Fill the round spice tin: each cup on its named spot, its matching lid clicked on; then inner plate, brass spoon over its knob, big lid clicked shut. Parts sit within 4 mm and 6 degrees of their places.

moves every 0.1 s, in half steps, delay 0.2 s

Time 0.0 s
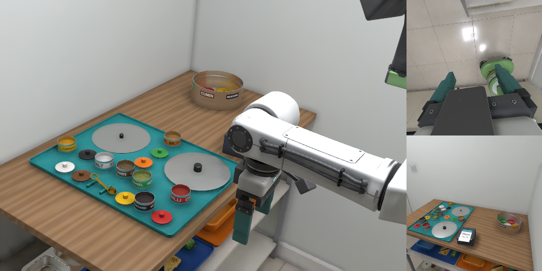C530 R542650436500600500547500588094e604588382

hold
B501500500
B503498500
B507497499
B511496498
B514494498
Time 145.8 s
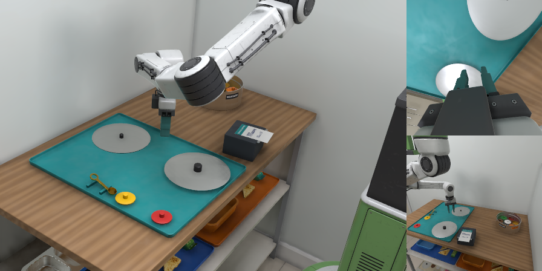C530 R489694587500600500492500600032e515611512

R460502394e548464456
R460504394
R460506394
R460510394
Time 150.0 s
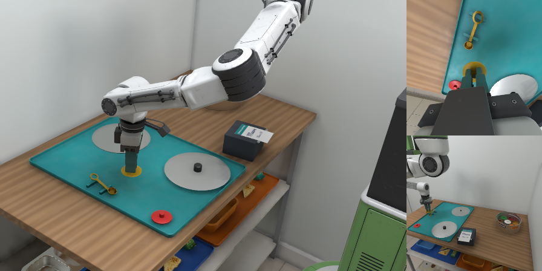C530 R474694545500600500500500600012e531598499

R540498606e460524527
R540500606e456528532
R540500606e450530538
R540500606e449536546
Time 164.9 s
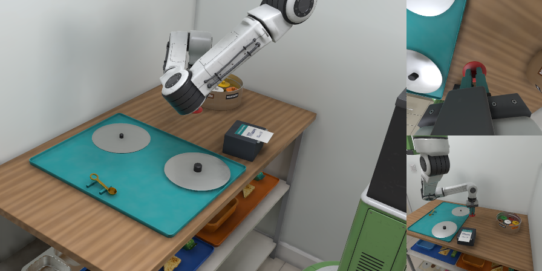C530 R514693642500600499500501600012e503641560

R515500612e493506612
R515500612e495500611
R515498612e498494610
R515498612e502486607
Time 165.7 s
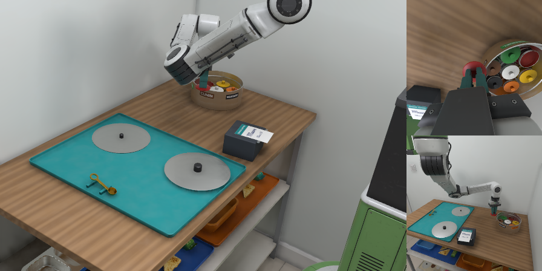C530 R521693688500600499500501600012e502639608

R512498613e528462602
R512498613e536458601
R511498605e542456598
R508496584
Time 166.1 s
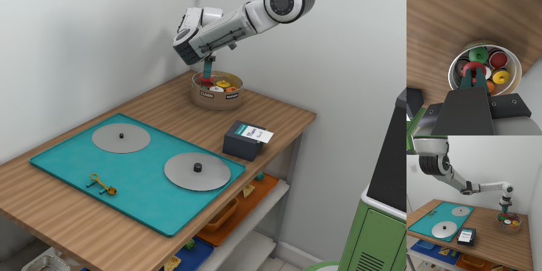C530 R525693712500600499500501600012e509631631

R504496557
R500496529
hold
hold
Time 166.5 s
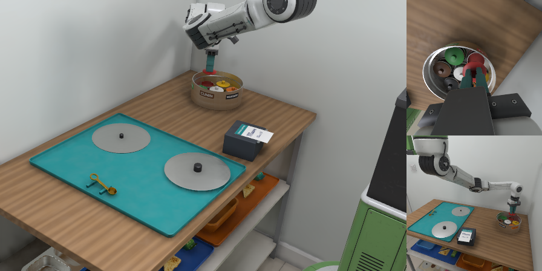C530 R527693724500600499500501600012e515625643

R496498500
hold
R497506501
R498522499
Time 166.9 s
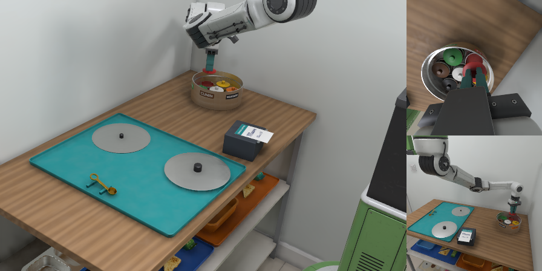C530 R526693725500600500500500600012e515625643

R499538497
R499548497
R500548500
R502542501
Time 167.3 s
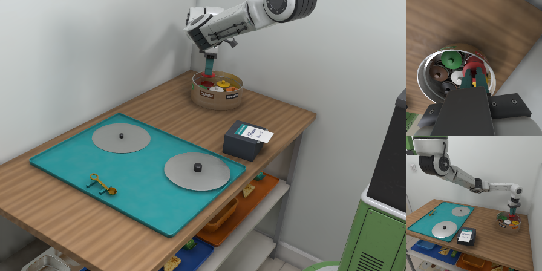C530 R526700724500600500500500600012e517627643

R499530502
R499522502
R500518500
R501516498
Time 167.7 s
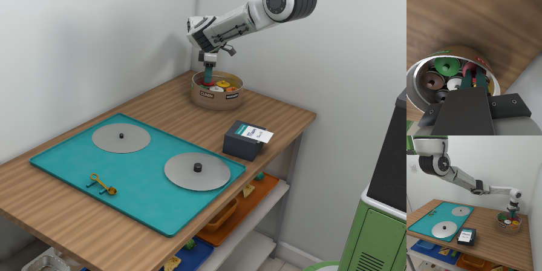C530 R526707725500600500500500600012e520629644

R501518498
hold
hold
R499508497
R499502497500500500512
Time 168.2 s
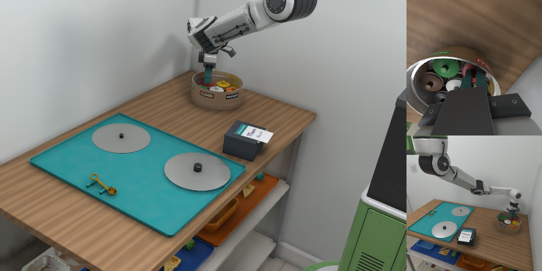C530 R526707725500600500500500600012e521629644

R501500498
hold
hold
hold
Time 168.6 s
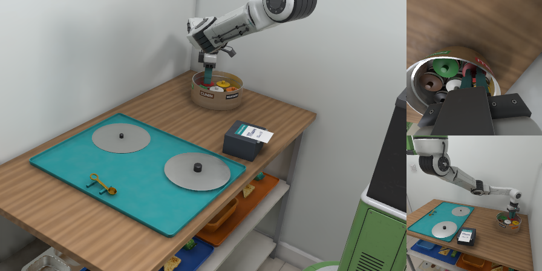C530 R526707725500600500500500600012e521629644

hold
hold
hold
R495482496
R491464487e471494482
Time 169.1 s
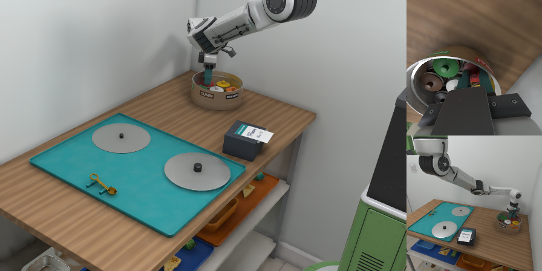C530 R526707725500600500500500600024e521629644

R474450463
R457448437
R446458419
R441474410e445520407
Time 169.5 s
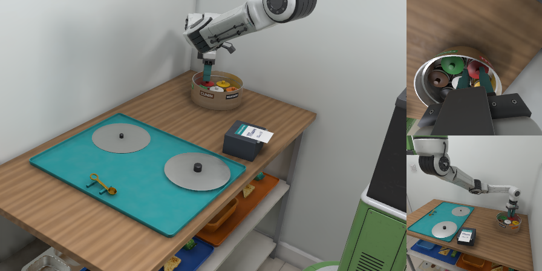C530 R522700719500600500500500600024e511630635

R439486406e452518406
R437492405498500499508e459516405
R437496405e468518405
R437498405e476516406
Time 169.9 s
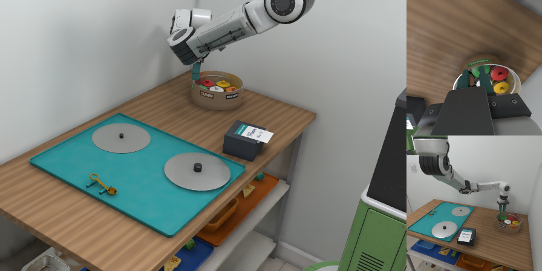C530 R510694701500600501500499600024e501634615

R437500405e481512406
R438502403e485508406
R437500405e489506408
R437500405e492502412
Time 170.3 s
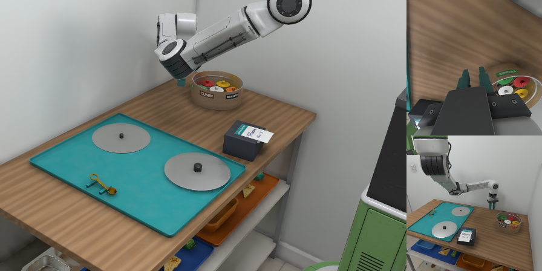C530 R496694681500600500500500600024e497637595

R437500405e495500413
R436500407e500496418
R438500408e502494421
R439502406e505492425
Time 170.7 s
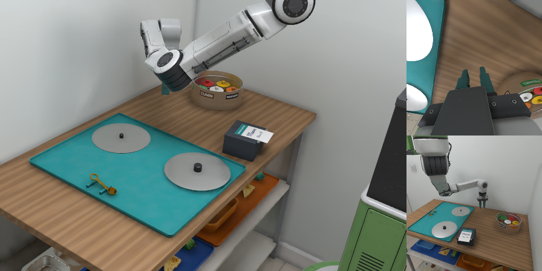C530 R483694661500600500500500600032e496637577

R439506406e508492428
R438508408e510492434
R438512408e511492436
R440516409e512490443
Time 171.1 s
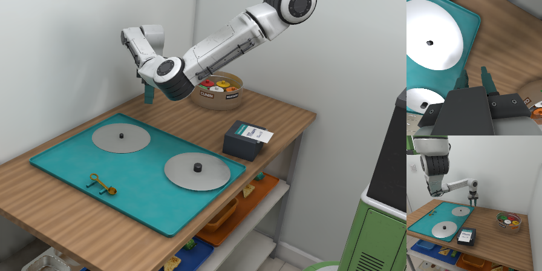C530 R470695641500600500500500600032e498636561

R441526411e514494451
R448536419e516498463
R462540444
R481536471
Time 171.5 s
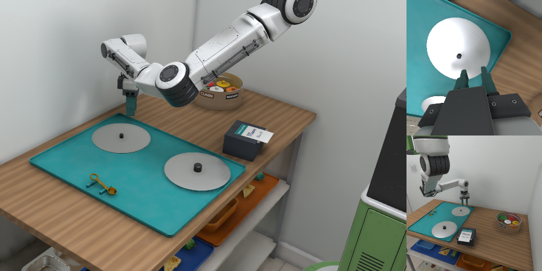C530 R457700623500600500500500600032e500634551

R494522488
hold
R500500500
hold
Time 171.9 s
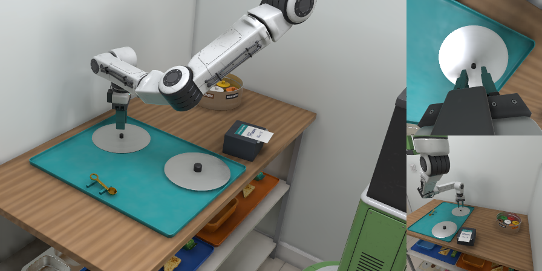C530 R453706617500600500500500600032e502635550

hold
hold
hold
R502498501
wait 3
